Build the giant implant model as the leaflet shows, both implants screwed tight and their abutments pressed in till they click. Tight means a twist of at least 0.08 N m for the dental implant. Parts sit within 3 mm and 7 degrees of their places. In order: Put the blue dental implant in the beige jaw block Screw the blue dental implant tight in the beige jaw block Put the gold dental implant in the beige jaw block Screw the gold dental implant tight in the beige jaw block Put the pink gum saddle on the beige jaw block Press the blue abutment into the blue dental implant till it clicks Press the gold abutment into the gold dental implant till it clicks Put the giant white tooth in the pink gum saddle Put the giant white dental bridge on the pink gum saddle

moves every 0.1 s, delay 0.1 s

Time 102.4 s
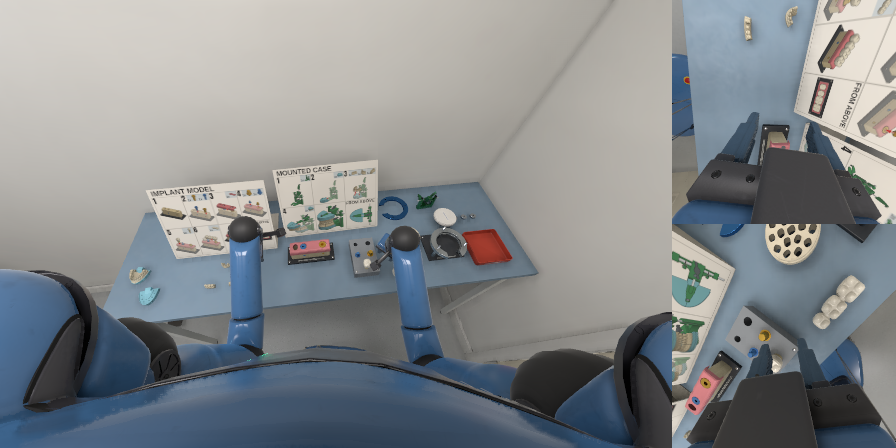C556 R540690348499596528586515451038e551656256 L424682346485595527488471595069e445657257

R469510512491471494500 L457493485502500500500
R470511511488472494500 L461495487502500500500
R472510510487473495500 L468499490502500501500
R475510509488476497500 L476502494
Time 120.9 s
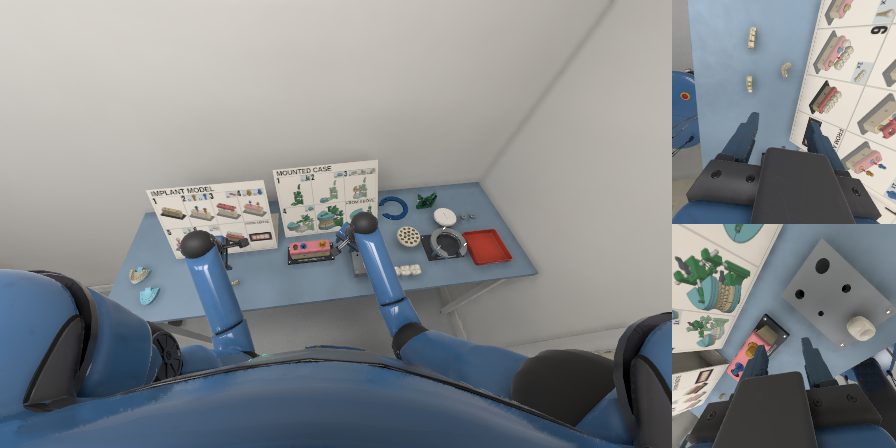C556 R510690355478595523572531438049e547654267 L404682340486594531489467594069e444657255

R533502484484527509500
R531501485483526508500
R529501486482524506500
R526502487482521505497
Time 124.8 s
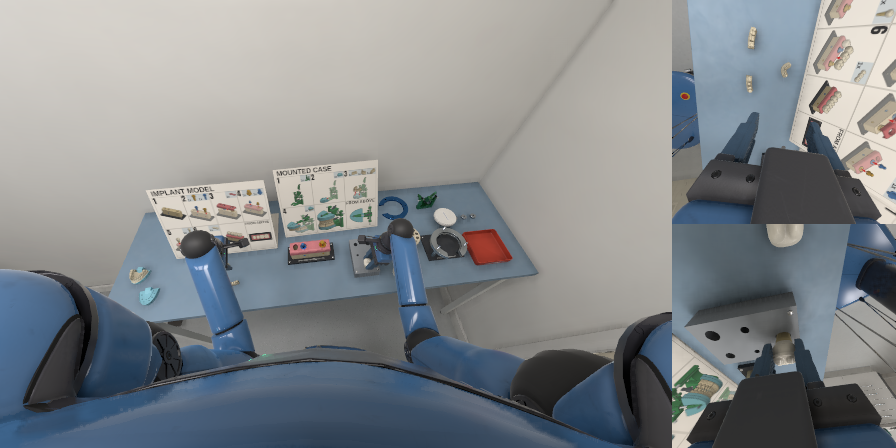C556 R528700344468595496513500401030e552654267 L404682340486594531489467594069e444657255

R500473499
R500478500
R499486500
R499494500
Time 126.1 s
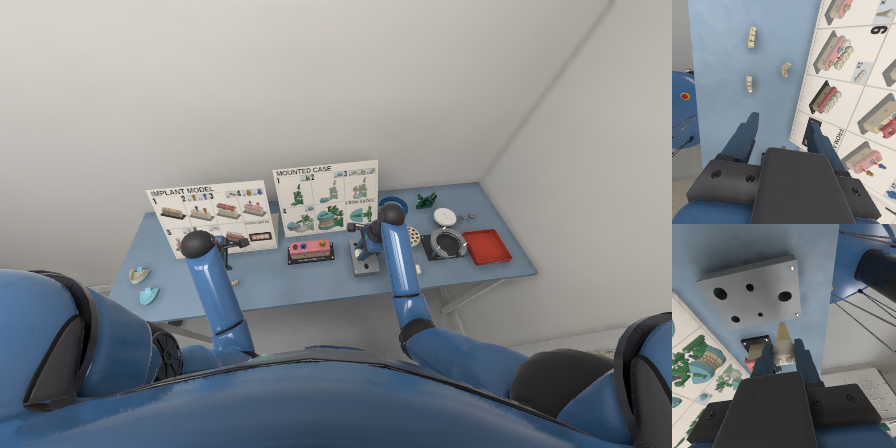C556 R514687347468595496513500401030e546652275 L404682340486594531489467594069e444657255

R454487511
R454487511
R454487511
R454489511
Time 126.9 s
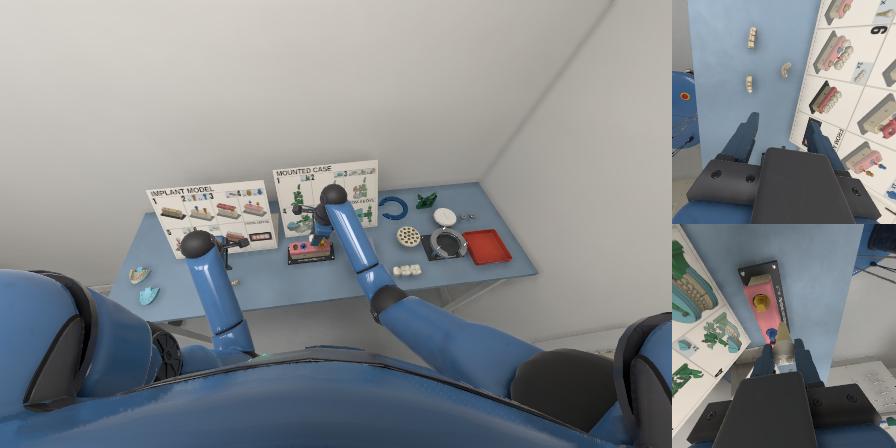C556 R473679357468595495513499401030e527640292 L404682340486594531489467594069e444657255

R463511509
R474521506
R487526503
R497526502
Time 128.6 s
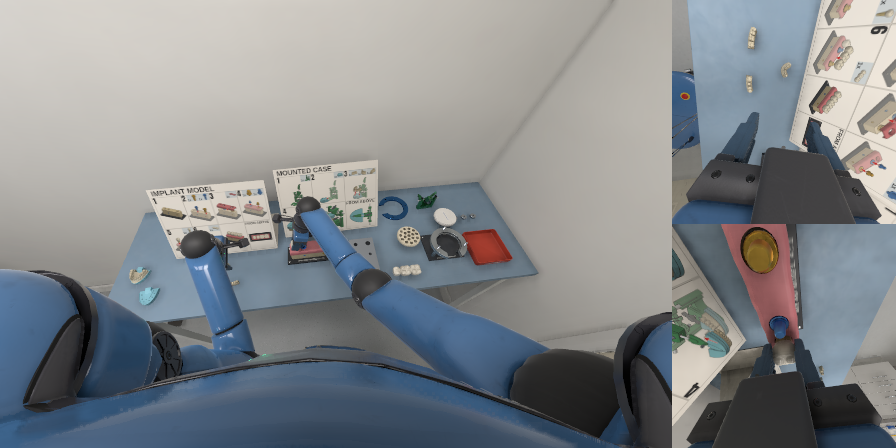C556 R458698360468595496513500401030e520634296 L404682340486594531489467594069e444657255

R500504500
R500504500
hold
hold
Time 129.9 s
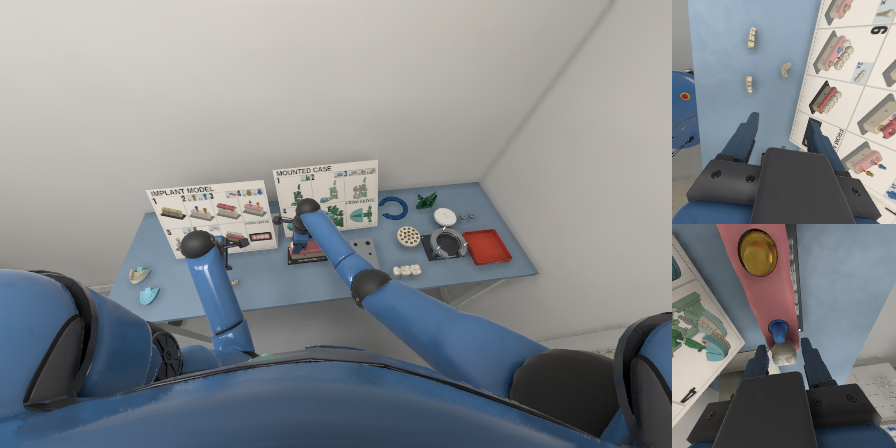C556 R458699360469595496513500401048e520634296 L404682340486594531489467594069e444657255

hold
hold
R503491500
R509482500500500500503
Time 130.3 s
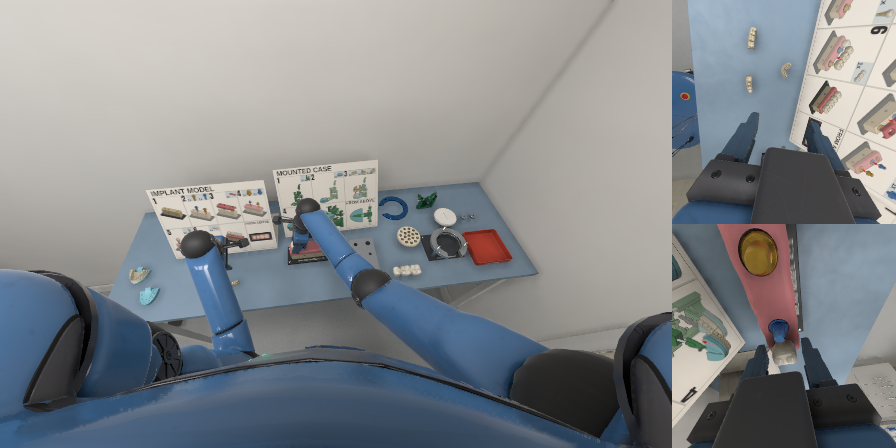C556 R458699360469595496513500401048e520634296 L404682340486594531489467594069e444657255

R521480499502501500500
R534482498504501500507
R544490495505501500500
R550496494507501501509
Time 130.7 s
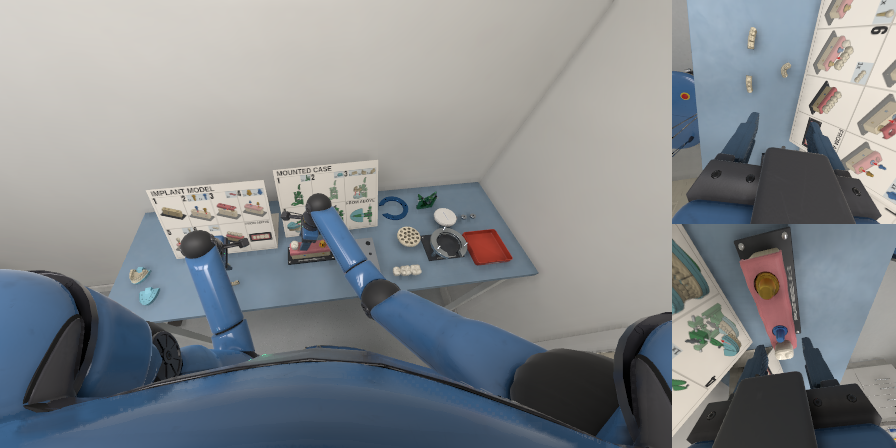C556 R472690359468595502511505401055e529642289 L404682340486594531489467594069e444657255

R552500493507502500500
R553500493506502500500
R552501493505501500500
R552503492503501499500
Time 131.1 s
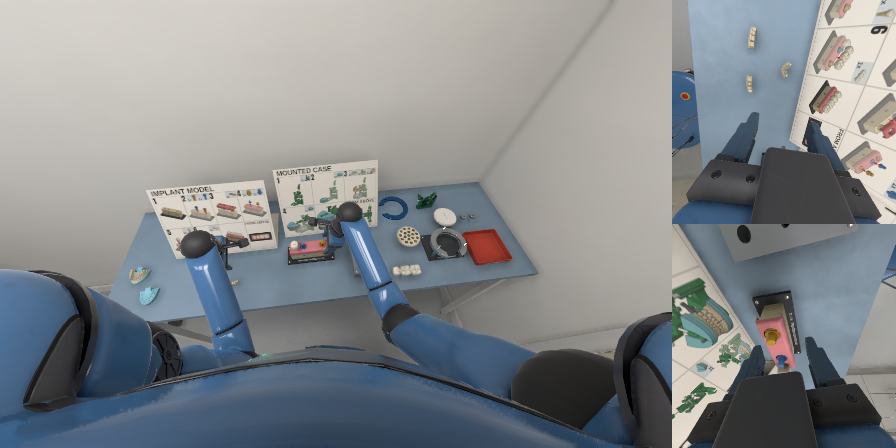C556 R494690356468594512509515402059e541651276 L404682340486594531489467594069e444657255

R552504492502501498500
R552504492501500498505
R553505492500500498500
R552505492500501498500
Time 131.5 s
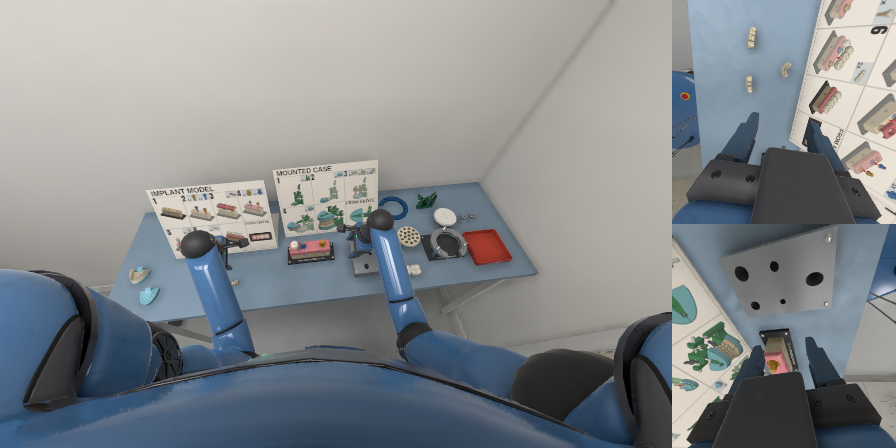C556 R518691353470594514508517402059e549654268 L404682340486594531489467594069e444657255

R552505491
R552506491499500499497
R551509491497500499500
R551511491496500499500
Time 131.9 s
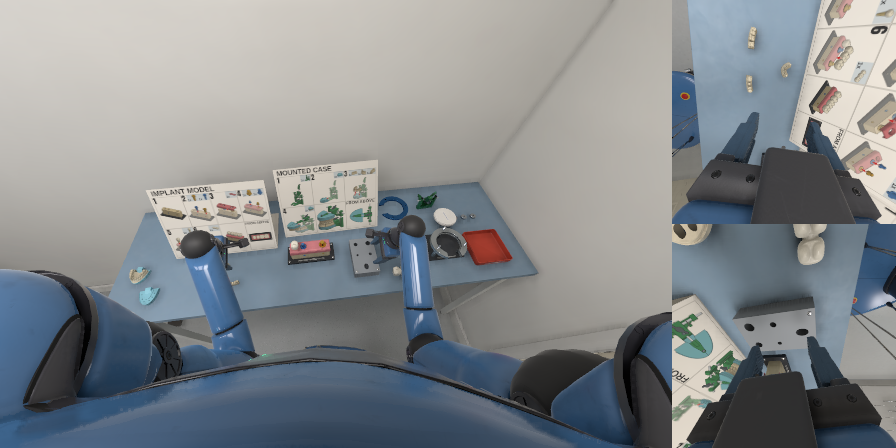C556 R538694350471595513508516402064e553655264 L404682340486594531489467594069e444657255

R550514491495500500500
R549516491493499501500
R547516491493499501500
R543515491493499500500
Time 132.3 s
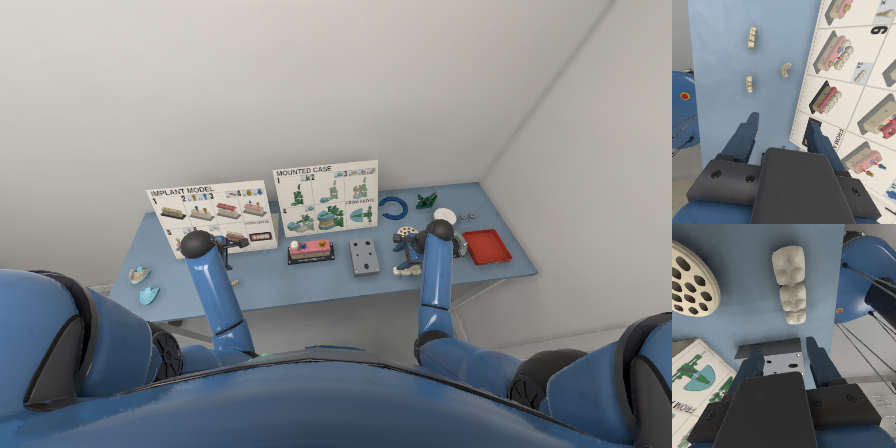C556 R559700346469595505509508401061e557655265 L404682340486594531489467594069e444657255

R534514493494499500500
R525513495496500500500
R513512497
R503510498499500499500
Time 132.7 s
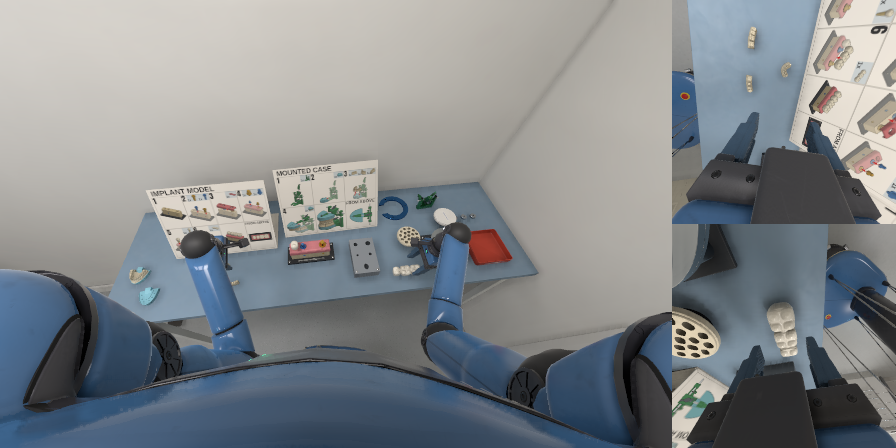C556 R573707343468595498509501400061e562653269 L404682340486594531489467594069e444657255

R499506499
R499502500500500500500
hold
hold
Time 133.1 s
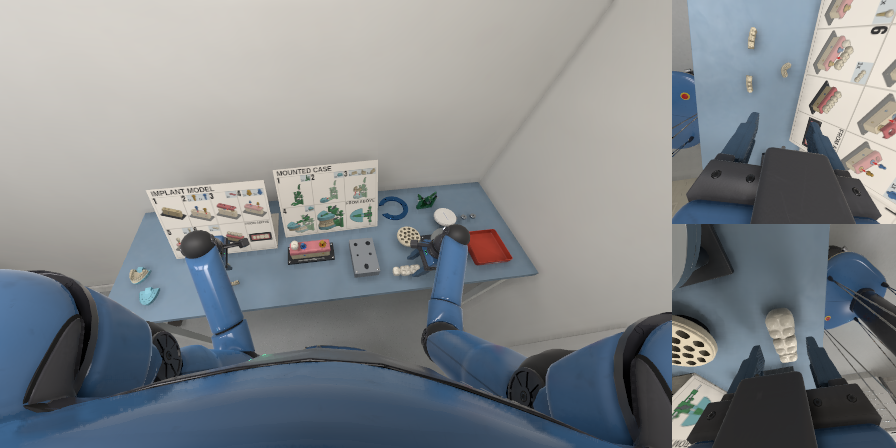C556 R573708342469595497509500400061e562653270 L404682340486594531489467594069e444657255

R498506500
R495513499
R494517498
R494517499
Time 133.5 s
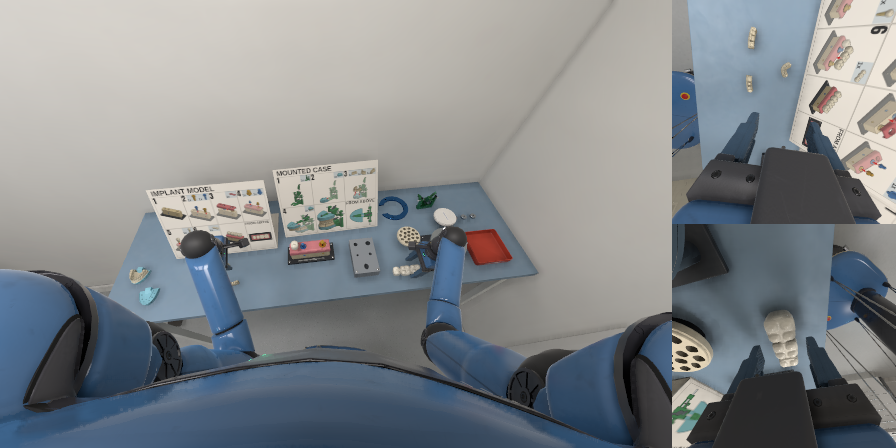C556 R571712342469595497509500400061e562653269 L404682340486594531489467594069e444657255

R495515500
R496511500
R498505500
hold
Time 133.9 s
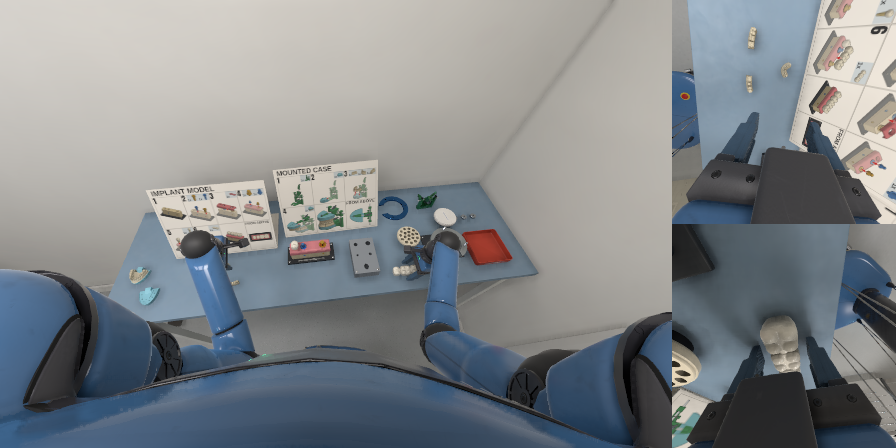C556 R569718342469595497509500400061e561653269 L404682340486594531489467594069e444657255

hold
R500500500500500500460
R500500500500500500460
R500500500500500500460
hold
R500500500500500500460
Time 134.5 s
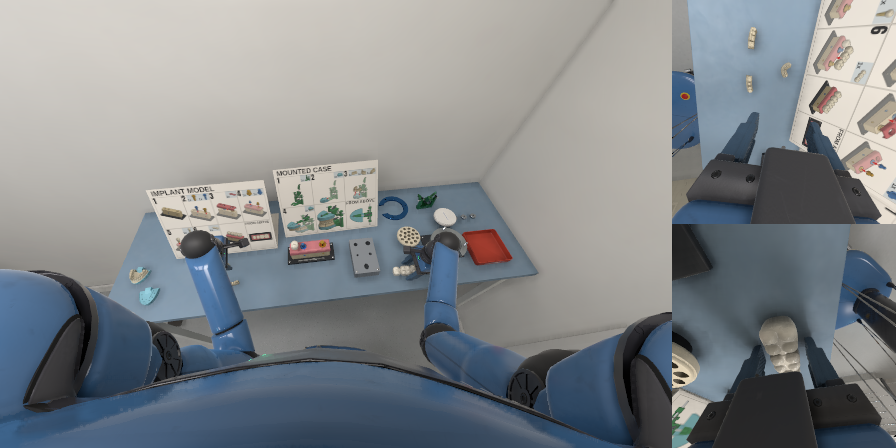C556 R569718342469595497509500400050e561653269 L404682340486594531489467594069e444657255

R500499500500500500463
hold
hold
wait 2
R500490500
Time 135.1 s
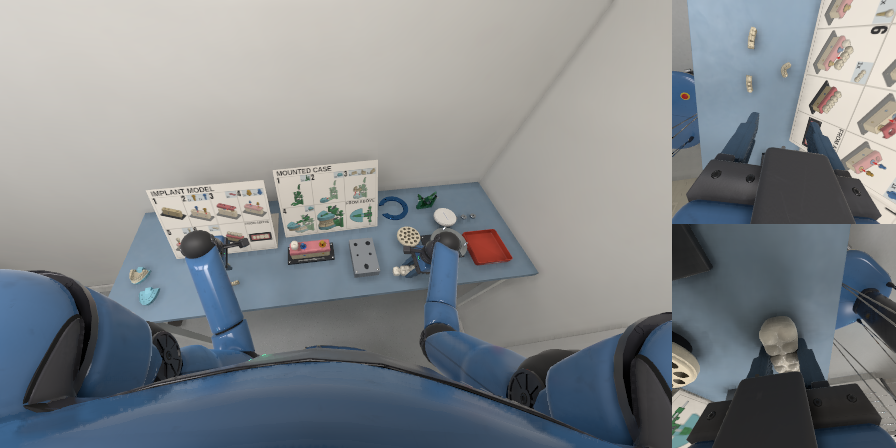C556 R569718342469595497509500400037e561653269 L404682340486594531489467594069e444657255

R500481500
R500475499
R500473499
R500478500
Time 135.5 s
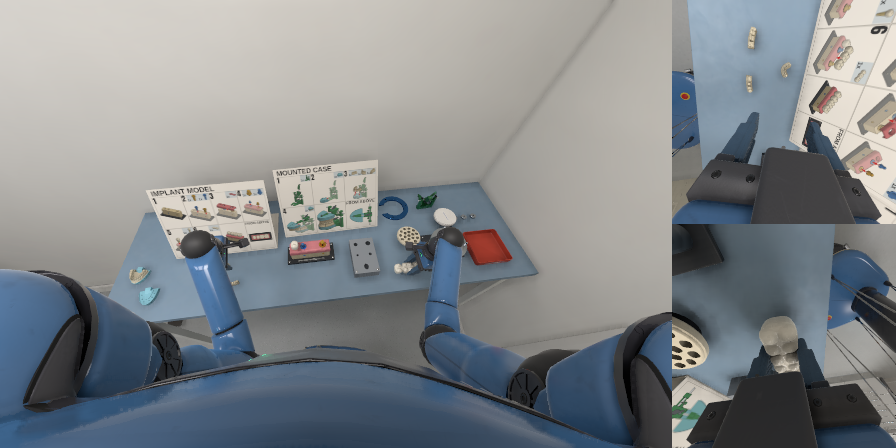C556 R569708342469595497509500400036e561654268 L404682340486594531489467594069e444657255

R500486500
R500493500
hold
R500499500
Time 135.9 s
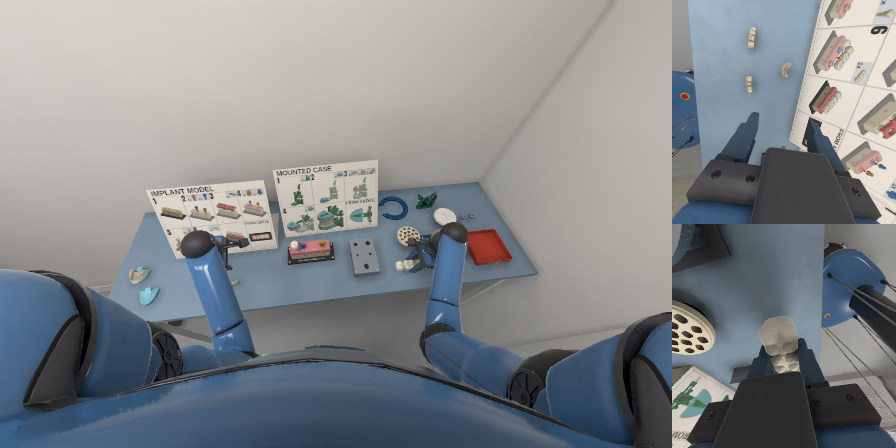C556 R569705342469595497509500400036e561654269 L404682340486594531489467594069e444657255

hold
R499499500
R492497502
R482495504
R469493506
R459491508
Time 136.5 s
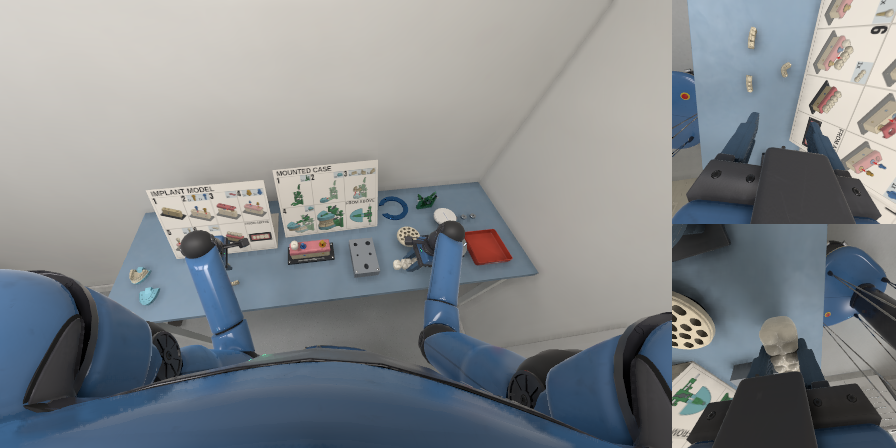C556 R564703343469595497509500400036e559654269 L404682340486594531489467594069e444657255

R453489510500499500500
R451488511
R451489511
R451490511
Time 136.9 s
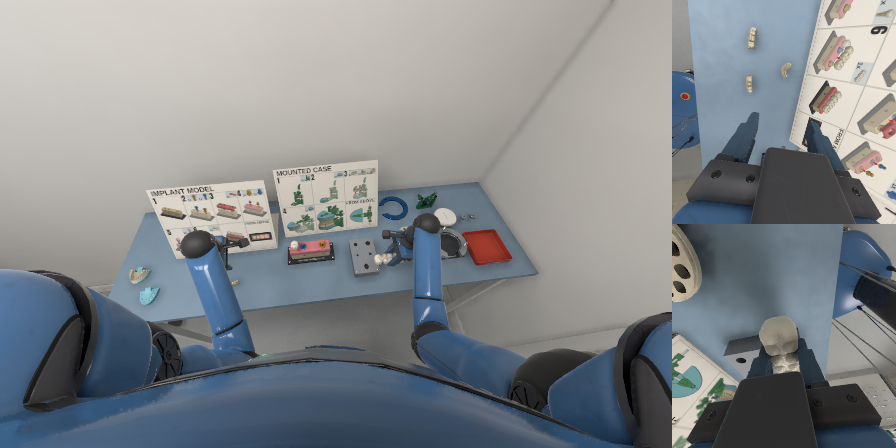C556 R543699348470595496510500401036e554653271 L404682340486594531489467594069e444657255

R450491511500499501500
R450491512
R451491511
R451491511
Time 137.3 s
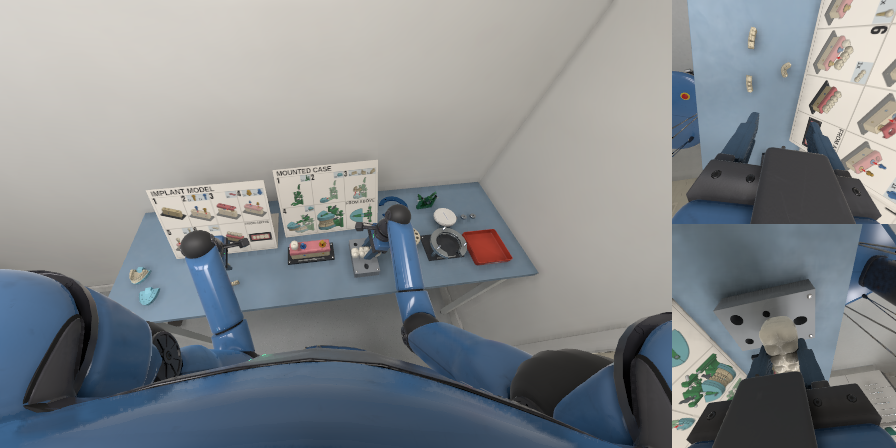C556 R521695353469595496511499401036e548651277 L404682340486594531489467594069e444657255

R450492511
R450493511
R450496511501499501500
R451498511
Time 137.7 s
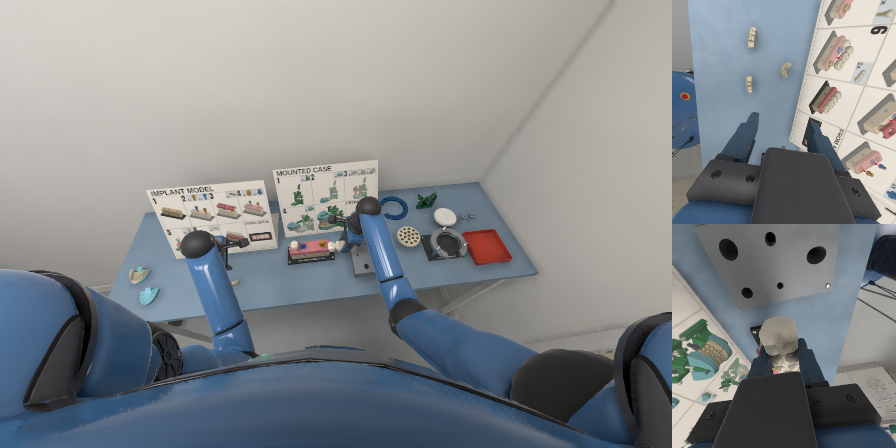C556 R502692357469595496511499401036e542648283 L404682340486594531489467594069e444657255

R455499510
R461499509500500500500
R470500507
R479502506
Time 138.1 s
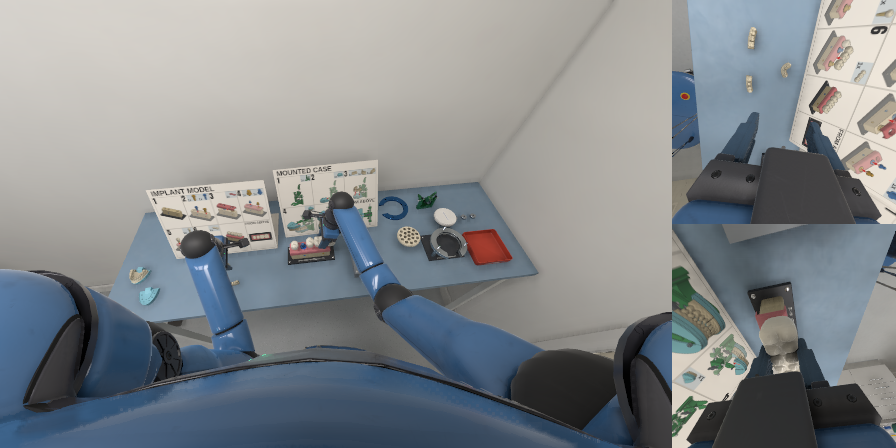C556 R482692361469595496512500401036e533642291 L404682340486594531489467594069e444657255

R489506503
R498507501
R501505500
hold
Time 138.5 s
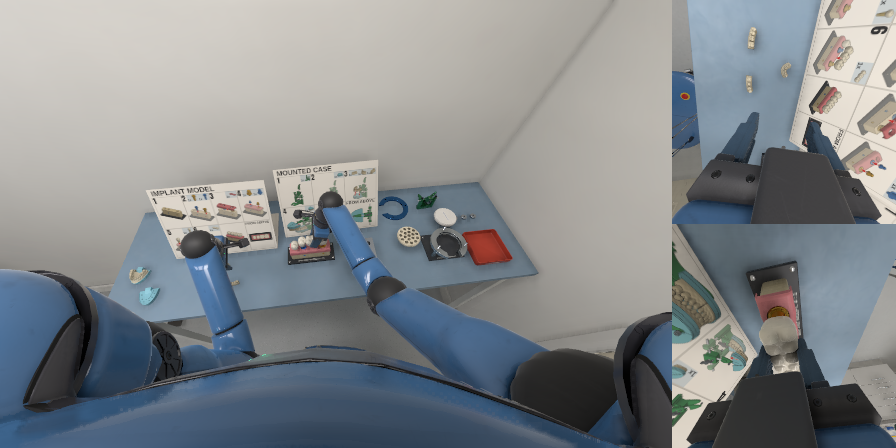C556 R476694363469595496512500401036e529640293 L404682340486594531489467594069e444657255

hold
hold
R500500499
R500501499
R500503499
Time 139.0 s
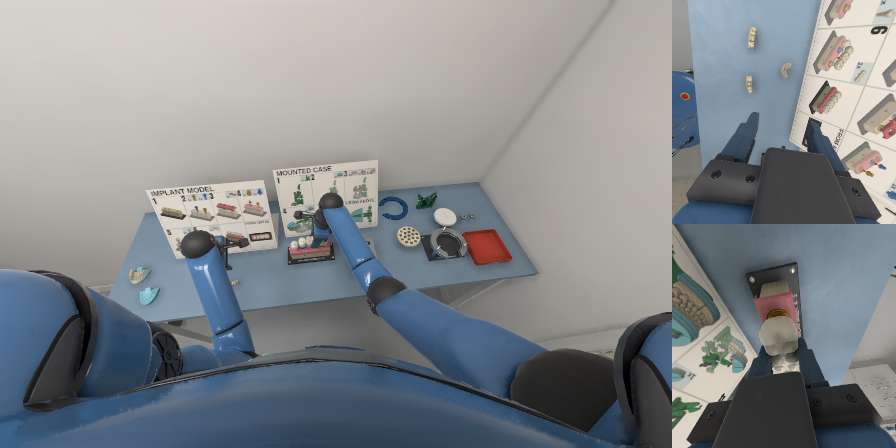C556 R476695362469595496512500401036e530640293 L404682340486594531489467594069e444657255

R501504500
R501504500
R500504500
R500504500
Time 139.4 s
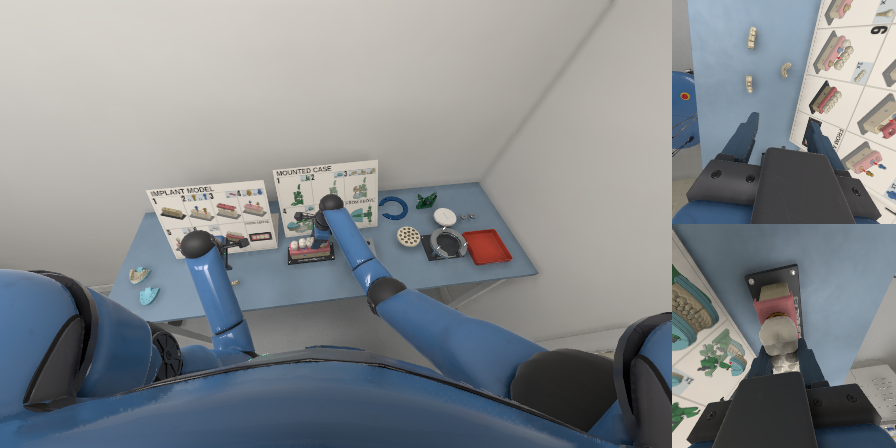C556 R476698362469595496512500401036e530640293 L404682340486594531489467594069e444657255

R500503500
R500503500
R500504500
R500503500
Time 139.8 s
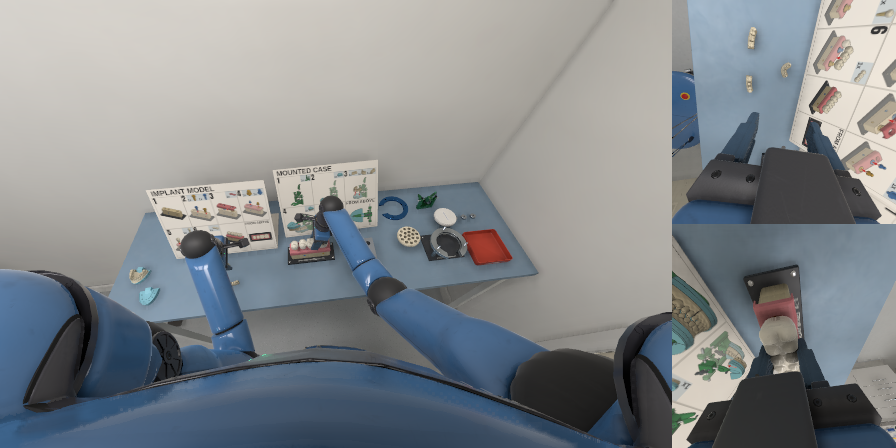C556 R476699363469595496512500401036e530640293 L404682340486594531489467594069e444657255

hold
hold
hold
R500500499500500500519
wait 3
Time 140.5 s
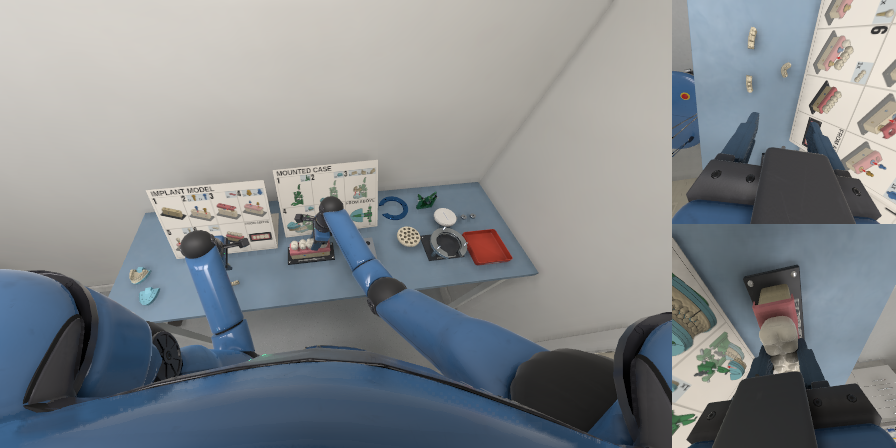C556 R476699362469595496512500401037e529640293 L404682340486594531489467594069e444657255

R500499500
hold
hold
hold
R503491500
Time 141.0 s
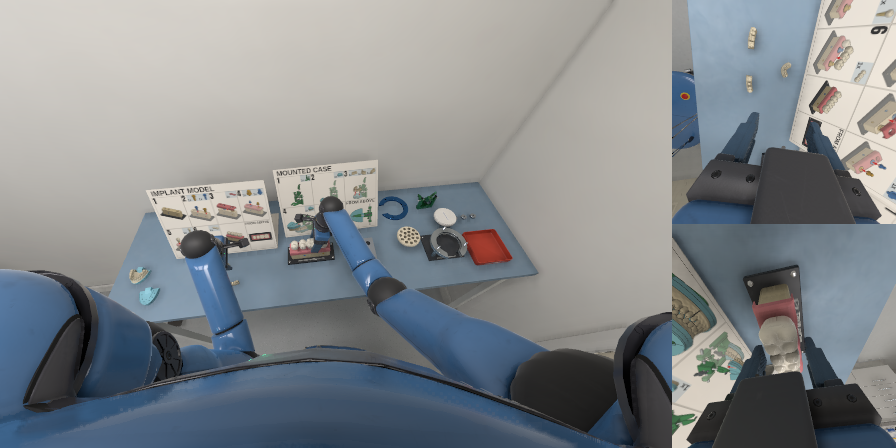C556 R476699362469595496512500401055e529640293 L404682340486594531489467594069e444657255

R509481500
R521477497504500499500
R533478492508501497500
R543483487511502496500
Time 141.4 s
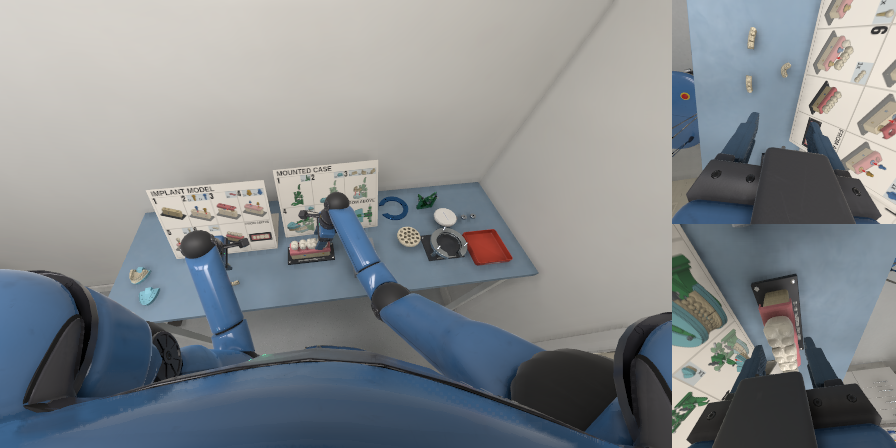C556 R483692362470595500512504401055e532642290 L404682340486594531489467594069e444657254

R549488485512502495500
R551491484512502494500
R551492484512502494500
R551493483509501494500
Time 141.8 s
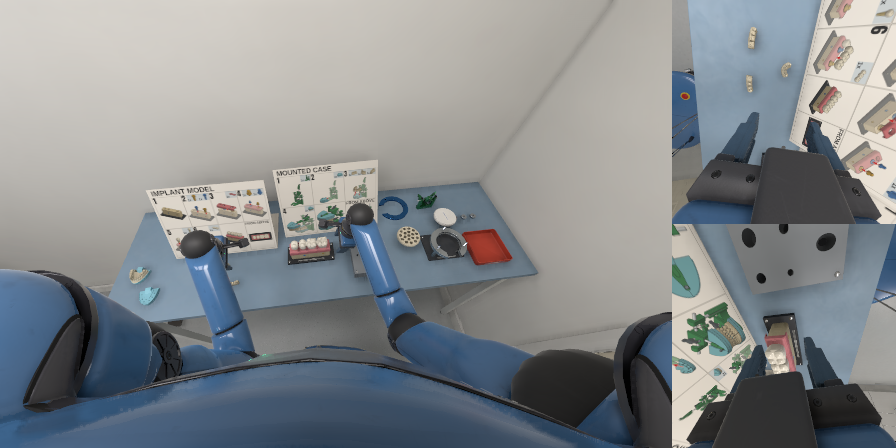C556 R506686355478595521509524403055e544653270 L404682340486594531489467594069e444657255

R552494482506501493500
R552495482504501493500
R552495481502501492500
R552495481501501492500
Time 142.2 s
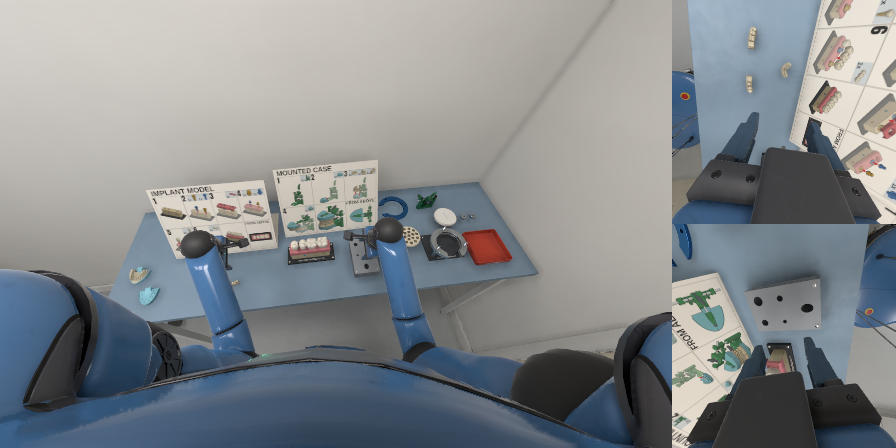C556 R529683347488595528511529405055e551656257 L404682340486594531489467594069e444657255

R553495481501501492500
R553495481501501492500
R552495481501501493500
R552496481501502493500
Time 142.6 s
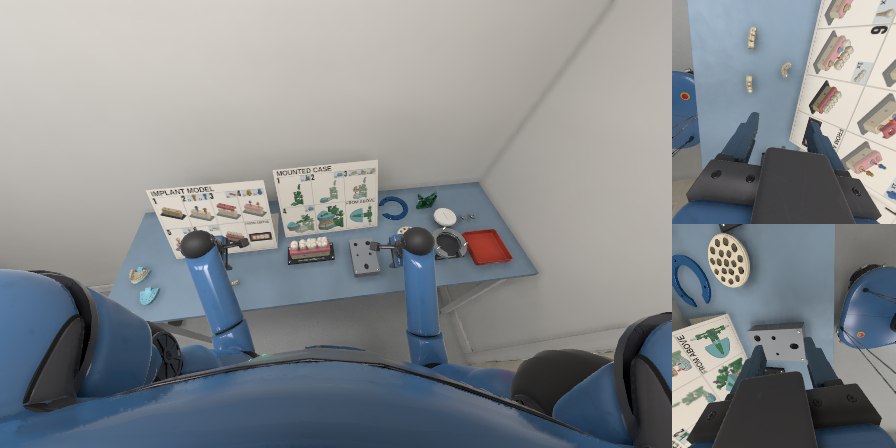C556 R552680339498595530513530405055e553657248 L404682340486594531489467594069e444657255

R552497481501502493500
R550497481501501493500
R547498483501501493500
R540500487501501494500
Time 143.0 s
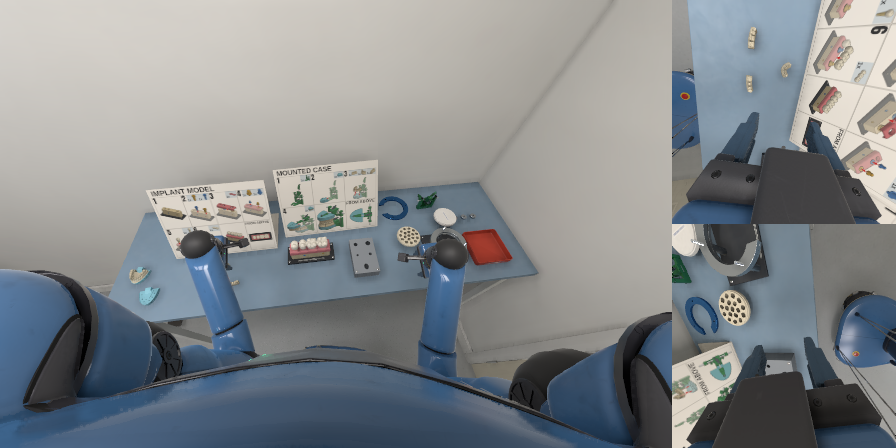C556 R573679331508595532513531406055e552657241 L404682340486594531489467594069e444657255

R531503491501500496500
R518507496
R507509501
R502506502
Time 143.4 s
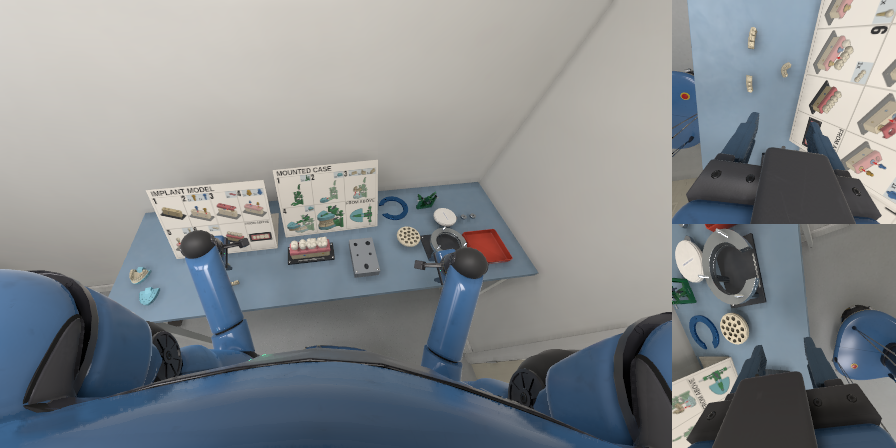C556 R582681329510594533514531406055e551657240 L404682340486594531489467594069e444657255

R501502501500501499500
hold
hold
hold
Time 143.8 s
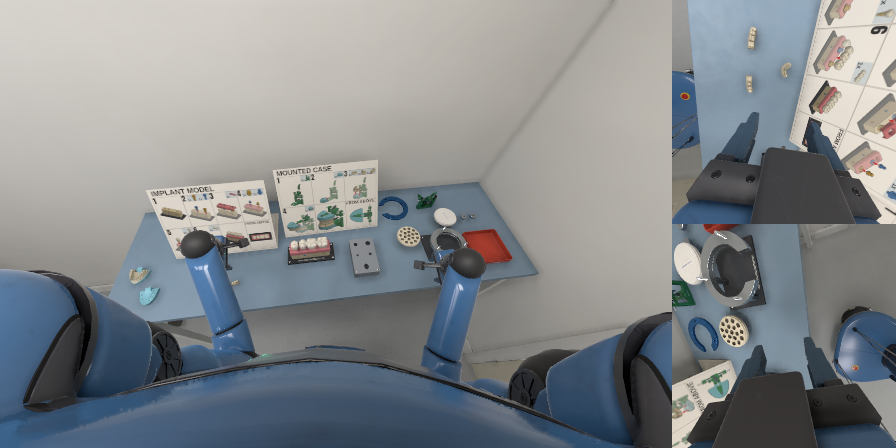C556 R583682329512594532514531406055e551657240 L404682340486594531489467594069e444657255

hold
hold
hold
hold
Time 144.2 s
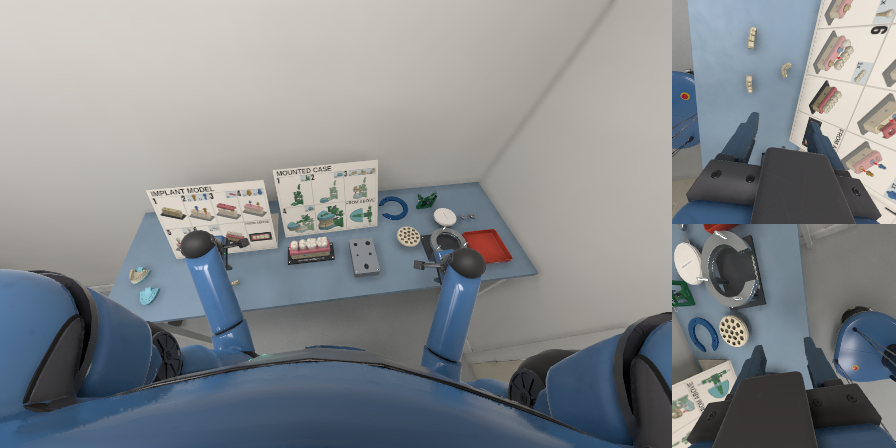C556 R582682329512594532514531406055e551657240 L404682340486594531489467594069e444657255

hold
hold
hold
hold
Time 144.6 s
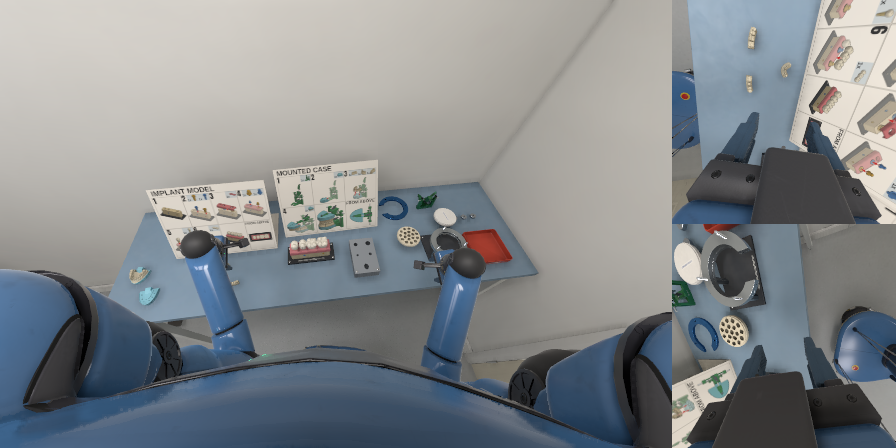C556 R582682329512594532514531406055e551657240 L404682340486594531489467594069e444657255

done
